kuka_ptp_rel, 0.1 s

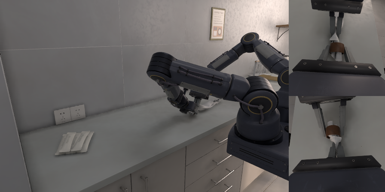R joints 9 54 25 93 -15 41 -80, 486 -23 34, -9 49 -87, 99 16 0, 5. L joints 35 61 41 107 -5 19 -90, 470 23 33, 13 -79 -60, -99 -16 0, 45. Torso joints 494. Base. Camera -206 880 430, 77 -58 -27, -60 -80 -3

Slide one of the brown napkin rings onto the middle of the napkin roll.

R: PTP_REL {A1 1.77, A2 0.45, A3 1.28, A4 0.28, A5 0.70, A6 -0.54, A7 -1.67}
R: GRIP(0.1)
L: PTP_REL {A1 -0.17, A2 0.19, A3 -0.08, A4 -0.15, A5 -0.03, A6 -0.10, A7 0.02}
L: GRIP(34.9)
